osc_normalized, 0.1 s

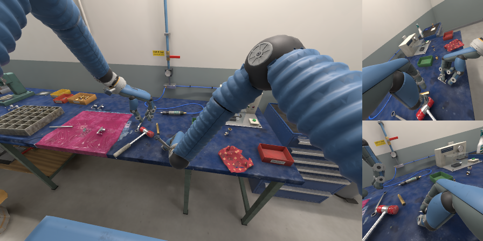R 660 193 35, 35 62 -71, 87 -49 1, 7, tips 26 51 198, 29 99 200, 11 70 120, -18 64 107. L 714 336 182, -4 -3 -100, -62 79 0, 22, tips 26 -51 198, 37 -98 200, 7 -99 199, -22 -100 194. Camera 109 18 641, 80 12 -59, 16 -99 0

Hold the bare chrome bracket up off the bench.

[0.000, 0.000, 0.000, 0.000, 0.000, 0.000, 0.98, 0.000, 0.013, 0.000, 0.004, -0.017, 0.000, 0.000, 0.000, 0.000, 0.000, 0.000, 0.000, 0.000, 0.000, 0.000, 0.000, 0.000, 0.000, 0.71, 0.000, 0.000, 0.000, 0.000, 0.000, 0.000, 0.000, 0.000, 0.000, 0.000, 0.000, 0.000]
